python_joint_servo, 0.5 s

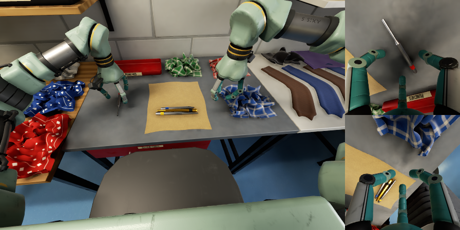R joints 108 46 -93 112 -114 116 27, 447 -219 880, 0 0 -100, -100 -1 0, 36, tips 0 -26 146, 22 13 147, -23 13 147. L joints 86 34 -75 89 -140 130 103, 546 195 818, 0 0 -100, -10 100 0, 83, tips 0 48 147, 43 -25 147, -43 -25 147. Torso joints 182. Base. Head -5 51. Camera 101 -6 1211, 62 -5 -78, -8 -100 0
right.servo_j([1.880, 0.808, -1.624, 1.954, -1.986, 2.019, 0.469])
right.gripper.move(0.036)
right.move_thumb(0.000, -0.026, 0.146)
right.move_index(0.022, 0.013, 0.147)
right.move_middle(-0.023, 0.013, 0.147)
left.servo_j([1.506, 0.594, -1.302, 1.554, -2.450, 2.263, 1.796])
left.gripper.move(0.083)
left.move_thumb(0.000, 0.048, 0.147)
left.move_index(0.043, -0.025, 0.147)
left.move_middle(-0.043, -0.025, 0.147)
torso.move(0.182)
base.move(0.000, 0.000, 0.000)
head.move(-0.082, 0.897)

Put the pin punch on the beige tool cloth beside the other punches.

left.servo_j([1.504, 0.597, -1.303, 1.546, -2.450, 2.258, 1.789])
left.gripper.move(0.066)
left.move_thumb(0.000, 0.038, 0.141)
left.move_index(0.036, -0.021, 0.144)
left.move_middle(-0.035, -0.021, 0.143)
